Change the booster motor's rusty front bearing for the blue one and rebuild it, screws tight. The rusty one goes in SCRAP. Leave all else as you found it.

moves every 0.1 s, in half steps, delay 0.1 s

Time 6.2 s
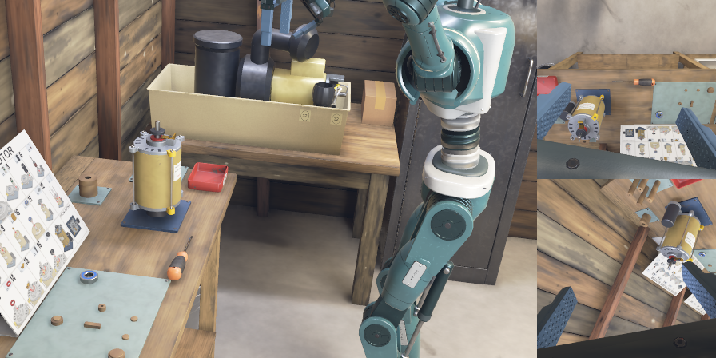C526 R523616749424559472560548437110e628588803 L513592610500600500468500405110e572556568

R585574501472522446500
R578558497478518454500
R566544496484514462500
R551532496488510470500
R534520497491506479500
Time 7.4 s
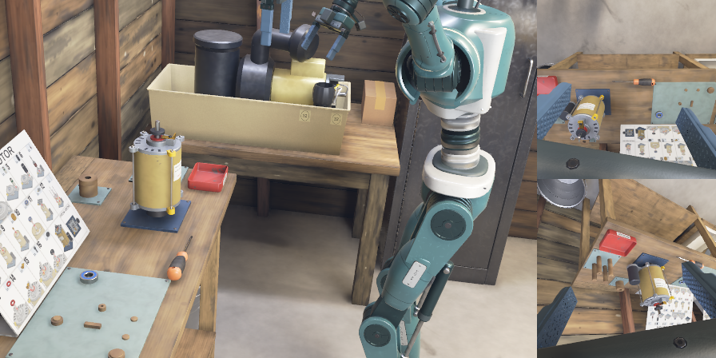C526 R547635749454583468557500418110e637593805 L513592610500600500468500405110e572556568

L503502490502496501500
L504502485504492501500
L505502481506490502500e515510483
L507504477508488502500e518512480
L507506475510486501500e519516476
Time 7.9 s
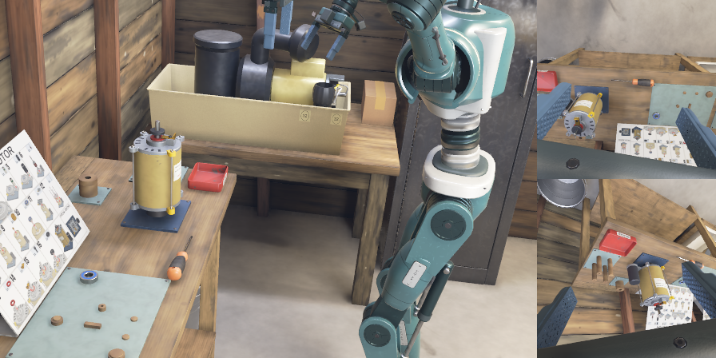C526 R547635749454583468557500418110e637593805 L514592606499600503473503404110e574558565

L508510471512484501500e521524471
L511512470515484500500e523528469
L510516472516482500500e524534467
L511520474517482499500e522540467
L511522474517484499500e520544466
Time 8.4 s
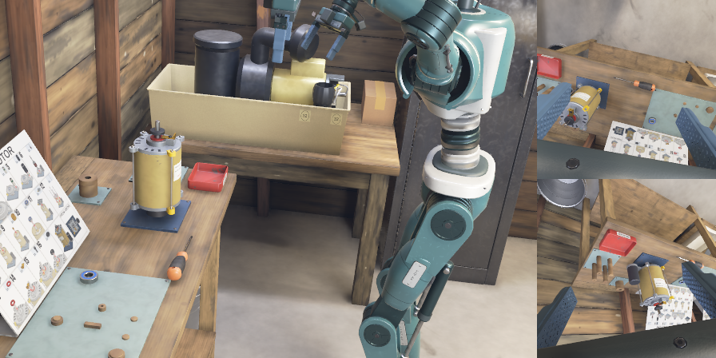C526 R547635749454583468557500418110e637593805 L516595599497599516488515402110e580565558

L511526476517486499500e517548468
L510530480516486496500e514552471
R500500500 L510534486516488496500e507556475
L507534496516492496500
L507536506518494495500
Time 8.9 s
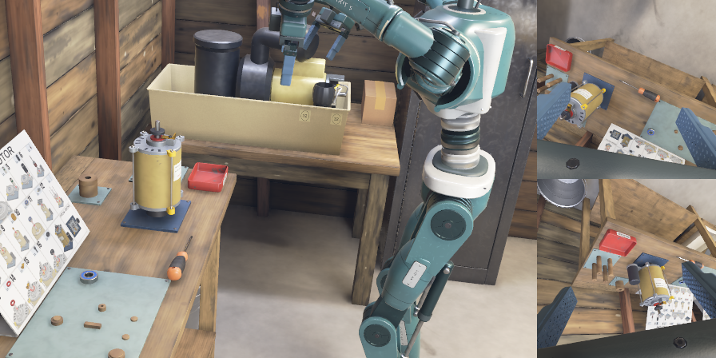C526 R547635749454583468557500418110e637593805 L519603594496595531501531405110e585578549

L504536516516498494500e489562487
L503534528516500494500e479562492
L500532537514502494500e472564496
L499532539510506494500e468554501
L499534539505510495500e465544505
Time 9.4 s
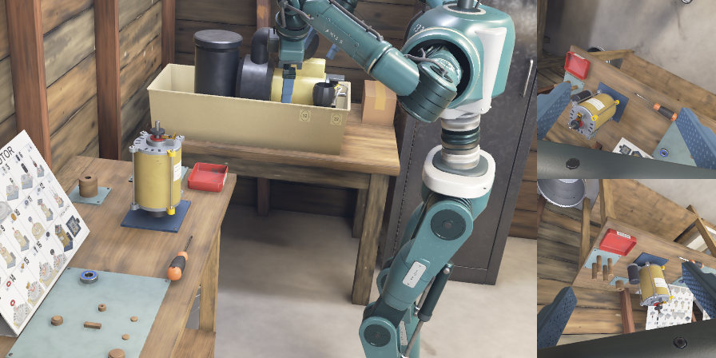C526 R547634749454583468557500418110e637593805 L520612600500590544504544410110e581594546

L501532540502512494500
L501528542497512495500
Re501500498 L500524544495514496500e457522519
Re501500498 L499520548494516498500e457512521
L499512548491516502500e457506521
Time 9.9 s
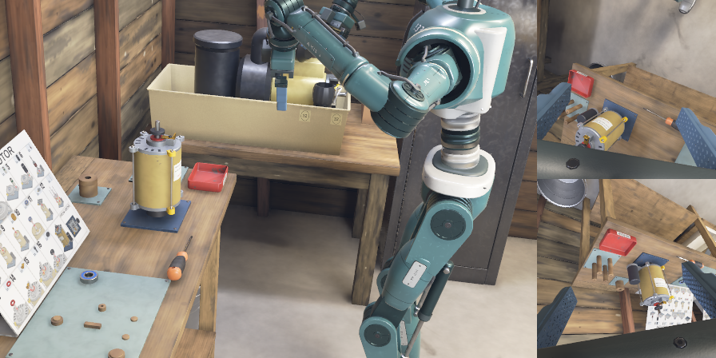C526 R547634749454583468557500418110e637593805 L520620611509590543495543410110e571604549

Re501498498 L502510546489516503500e457500525
L503508542487516503500e459492526
Re499508502 L502504538486514504500e465484528
L500502535484514506500e466480526
L502498530483512508500e470474525
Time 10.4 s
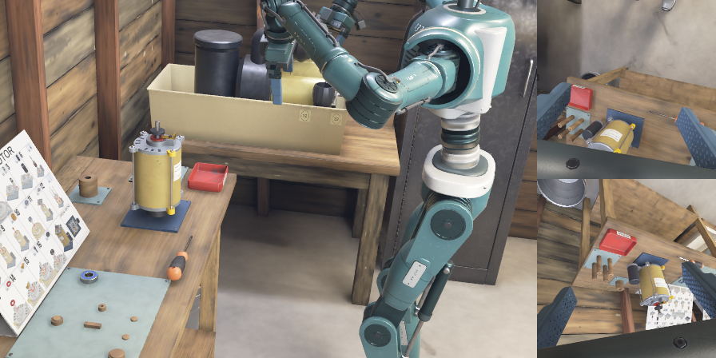C526 R547635749454583468557500418110e637593805 L520622623512594531481533407110e560603556

L501496525483510508500e472472525
L500496521483508508500e477470523
L500494516483508508500e482468520
L501492513483508508500e484470518
L502494509485506508500e490474514
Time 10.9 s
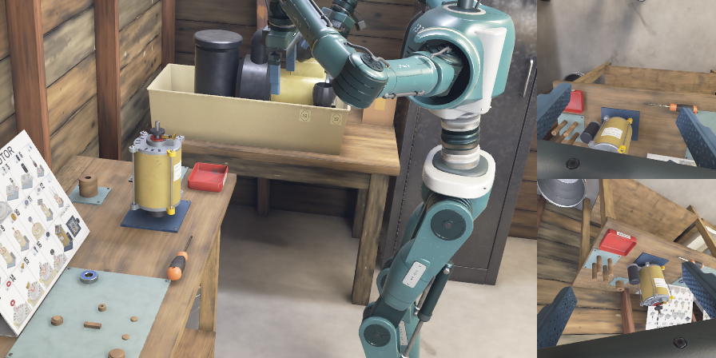C526 R547635749454583468557500418110e637594805 L520621629508599515471516406110e553595562

L500494506487504509500e492474514
L499494504488502507500
L499494504490502506500e495478511
L498494501493502504500
L500496500493502504500
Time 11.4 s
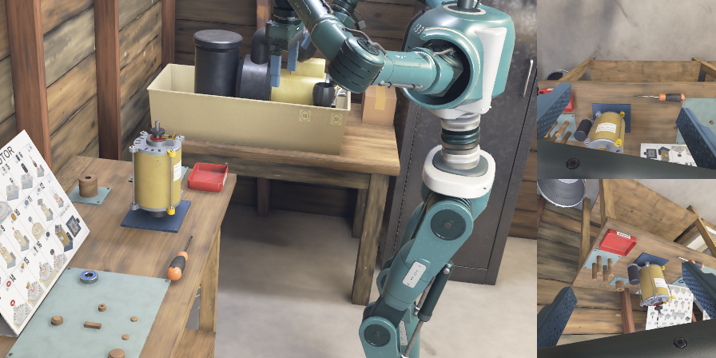C526 R547635749454583468557500418110e637594805 L520619630502600503467504406110e551589565

L500498500495500503500
hold
hold
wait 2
B502503501
B504506502
